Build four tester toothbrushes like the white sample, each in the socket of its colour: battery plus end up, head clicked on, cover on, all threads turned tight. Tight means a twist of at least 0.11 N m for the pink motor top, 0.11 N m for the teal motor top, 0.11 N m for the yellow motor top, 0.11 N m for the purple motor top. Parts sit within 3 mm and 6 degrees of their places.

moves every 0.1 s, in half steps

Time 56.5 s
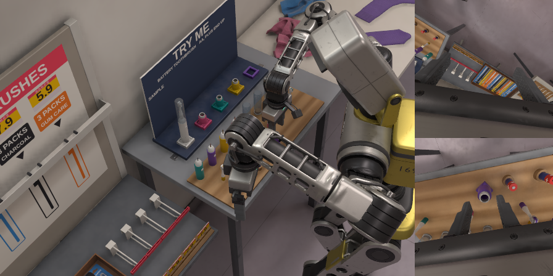C550 R530858547500600500443500418044e568791607 L502761420500600500473500404110e561727383

hold
R500500500
hold
R500502500
R500508500
R500518500
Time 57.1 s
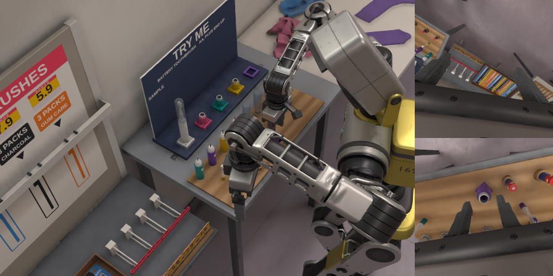C550 R530859546500600500443500418044e568792606 L502761420500600500473500404110e561727383

R500534500
R498544499
R500538500
R500524500
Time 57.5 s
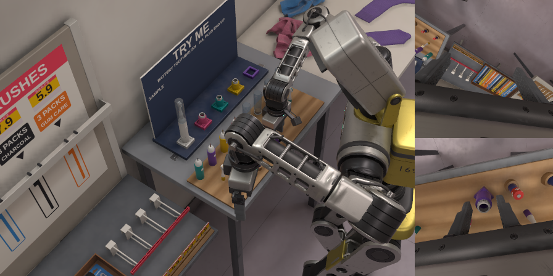C550 R530867546500600500443500418044e568796606 L502761420500600500473500404110e561727383

R500510500
hold
R500500500
R500500500500500500480
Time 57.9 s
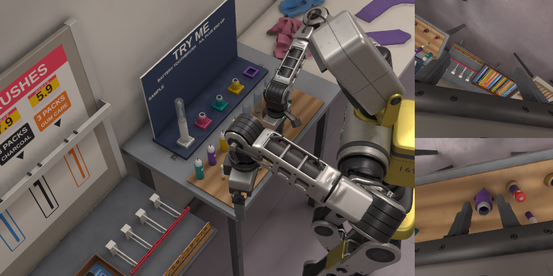C550 R530868546500600500443500418044e568796605 L502761420500600500473500404110e561727383

hold
hold
hold
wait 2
R500490500
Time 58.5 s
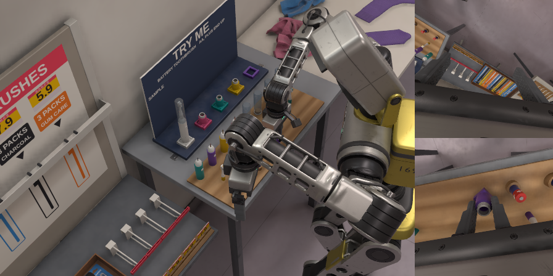C550 R530868546500600500443500418027e568796605 L502761420500600500473500404110e561727383

R500476500
R499454502
R499436507
R495422524500504500500
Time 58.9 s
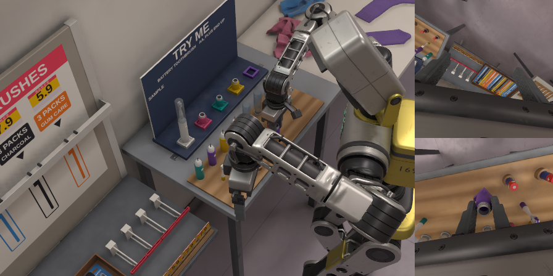C550 R529856548500600500443500418027e569792607 L502761420500600500473500404110e561727383

R490418545500506500500e535452520
R487426566498510499500
R484440582498514499500
R481456592500518500500
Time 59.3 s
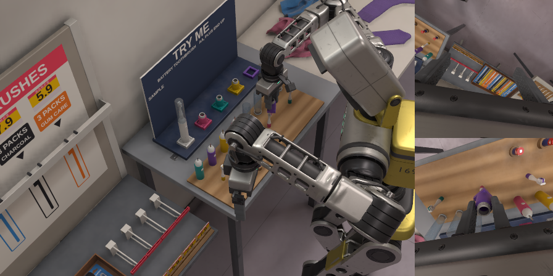C550 R526841563500600499436499423027e579784611 L502761420500600500473500404110e561728383

R478468598501520498500
R478478601501522498500
R479486603502524501500
R479494603502524501500
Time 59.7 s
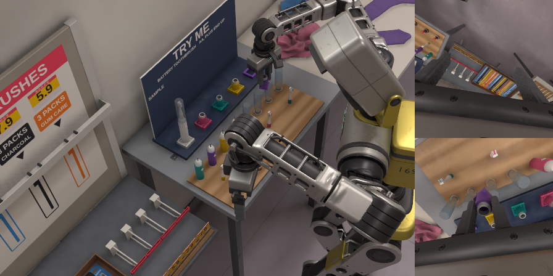C550 R522837586500600499423499436027e588783613 L502761420500600500473500404110e561728383

R479502603500524500500e513494501
R479510603500524500500
R478518601503522500500
R480530599503520500500
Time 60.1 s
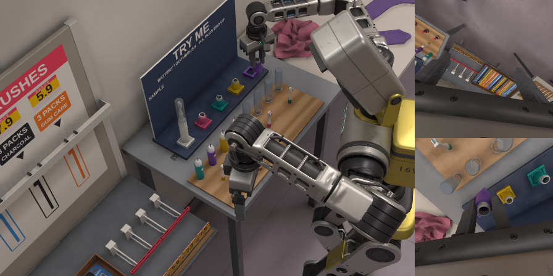C550 R517840609500600499413500450027e589783613 L502761420500600500473500404110e561727383

R480538596502520501500
R482552588502516501500
R482564575502512501500
R487568555501508498500
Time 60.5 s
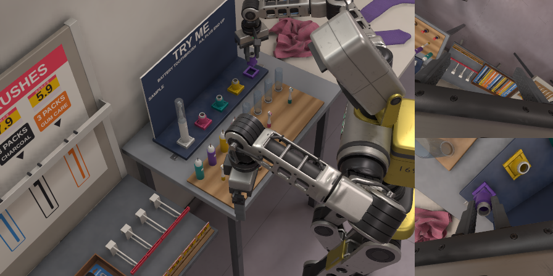C550 R513851627500600499408500461027e584786612 L502761420500600500473500404110e561727383

R491564532501504498500
R495550512
R499530504502500501500
R499514502
